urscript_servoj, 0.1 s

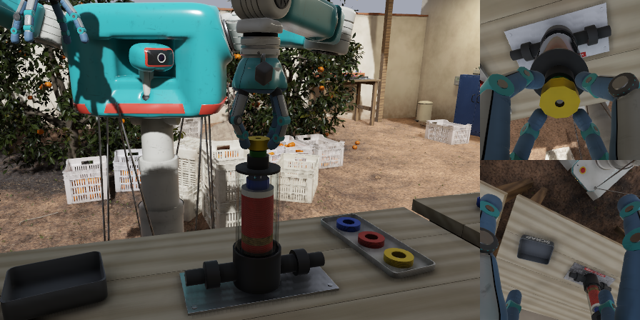R joints 100 49 -60 111 114 -102 -2, 351 -115 427, -1 0 -100, 0 100 0, 126, tips 0 -73 123, 72 0 123, 0 72 123, -72 0 123. L joints 71 54 -56 77 -96 97 -6, 547 315 261, 0 -1 -100, 75 -66 1, 44, tips 0 28 123, 29 0 123, 0 -28 123, -28 0 123. Torso joints 491. Base. Camera 1150 318 386, -97 -5 -26, -5 100 0
servoj([1.7459, 0.8542, -1.0401, 1.9419, 1.9860, -1.7754, -0.0318]) # right
rq_move(0) # right
set_thumb([0.000, -0.073, 0.123]) # right
set_index([0.072, 0.000, 0.123]) # right
set_middle([0.000, 0.072, 0.123]) # right
set_ring([-0.072, 0.000, 0.123]) # right
servoj([1.2452, 0.9451, -0.9824, 1.3408, -1.6689, 1.6894, -0.0976]) # left
rq_move(167) # left
set_thumb([0.000, 0.028, 0.123]) # left
set_index([0.029, 0.000, 0.123]) # left
set_middle([0.000, -0.028, 0.123]) # left
set_ring([-0.028, 0.000, 0.123]) # left
set_torso([0.491])
set_base([0.000, 0.000, 0.0000])

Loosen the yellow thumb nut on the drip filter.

servoj([1.2515, 0.9515, -0.9985, 1.3453, -1.6602, 1.6776, -0.5835]) # left
rq_move(166) # left
set_thumb([0.000, 0.028, 0.122]) # left
set_middle([0.000, -0.028, 0.122]) # left
set_ring([-0.029, 0.000, 0.122]) # left
